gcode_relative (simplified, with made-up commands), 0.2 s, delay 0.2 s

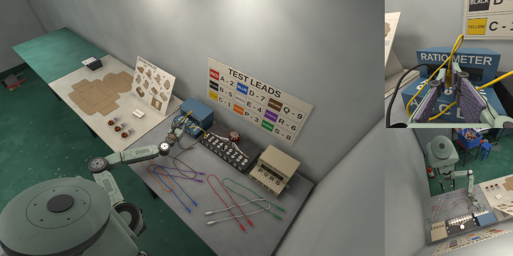R 856 293 104, 97 24 -1, 24 -97 0, 10. Base. Camera 262 -396 1122, 44 46 -77, 69 -73 -4

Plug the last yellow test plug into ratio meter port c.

G91 G1 X0.0 Y0.4 Z-3.7 A0.0 B0.0 C0.0 S0.0
